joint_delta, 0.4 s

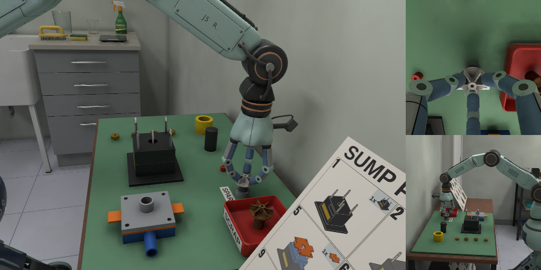R joints 10 43 70 2 58 108, 588 -111 71, 0 1 -100, -50 -87 0, 26, tips 0 -21 146, 19 10 147, -18 10 147. Torso joints 235. Base. Camera 331 -611 435, 26 86 -45, 96 -26 6

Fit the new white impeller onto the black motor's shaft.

R500504502500493500476t500506500i492496500m507496500
